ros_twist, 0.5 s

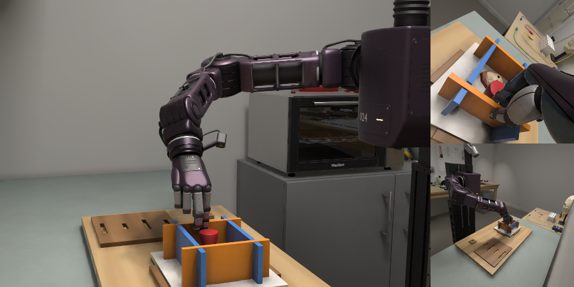R 479 65 96, -1 1 -100, -3 100 1, 4, tips 12 29 105, 20 45 106, 5 46 106, -8 35 49, -18 35 45. Base. Camera 637 905 356, -21 -97 -14, -98 22 0

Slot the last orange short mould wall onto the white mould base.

twist: {linear: {x: 0.001, y: -0.005, z: -0.002}, angular: {x: 0.00, y: 0.00, z: 0.00}}
gripper: {position: 0.011}
thumb: {thumb_x: -0.004, thumb_y: -0.030, thumb_z: 0.006}
index: {index_x: 0.000, index_y: 0.016, index_z: 0.006}
middle: {middle_x: 0.002, middle_y: 0.017, middle_z: 0.003}
ring: {ring_x: 0.000, ring_y: 0.000, ring_z: 0.000}
little: {little_x: 0.000, little_y: 0.000, little_z: 0.000}
cmd_vel: {linear: {x: 0.000, y: 0.000}, angular: {z: 0.000}}
